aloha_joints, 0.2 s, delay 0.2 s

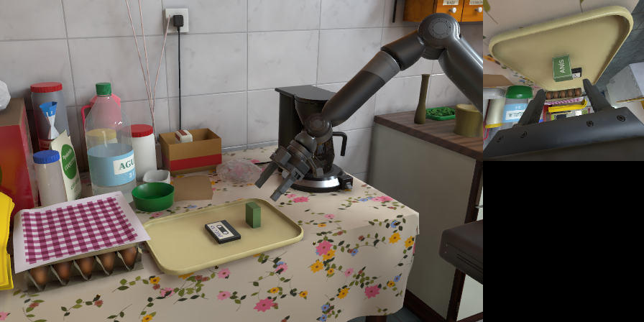R joints -17 44 45 105 5 7 -58, 407 590 105, 0 70 -71, -99 -8 -8, 74. Camera -602 1100 605, 86 -37 -34, -40 -92 0
[-0.295, 0.763, 0.794, 1.832, 0.093, 0.119, -1.006, 0.67]

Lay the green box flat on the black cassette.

[-0.265, 0.838, 0.819, 1.816, 0.104, 0.132, -1.003, 0.67]
